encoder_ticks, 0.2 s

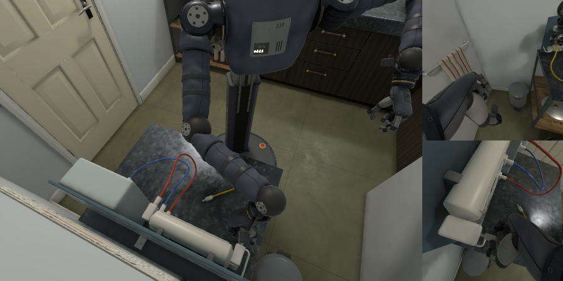R joints 52 12 -43 63 22 -107 165, 650 -188 120, 48 13 -87, -58 -70 -42, 2, tips 16 34 106, 19 57 108, 7 46 62, -10 43 55, -22 42 51. L joints 67 106 -91 134 71 -21 42, 380 329 229, 8 -41 -91, -100 0 -9, 20, tips 17 -23 106, 17 -71 108, 6 -44 74, -10 -40 66, -22 -39 59. Torso joints 818. Base. Camera 763 -276 855, -56 6 -83, 15 99 -4
2645,2180,1553,2767,2301,829,3928,2,16,34,106,19,57,108,7,46,62,-10,43,55,-22,42,51,2805,3255,1015,3570,2853,1804,2531,20,17,-23,106,17,-71,108,6,-44,74,-10,-40,66,-22,-39,59,818,0,0,2048

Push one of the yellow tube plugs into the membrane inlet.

2658,2171,1563,2728,2305,835,3927,0,20,52,96,23,38,95,7,46,62,-10,44,55,-22,42,51,2807,3251,1015,3570,2848,1800,2538,20,17,-23,106,17,-71,108,6,-43,74,-10,-40,66,-21,-39,59,818,0,0,2048
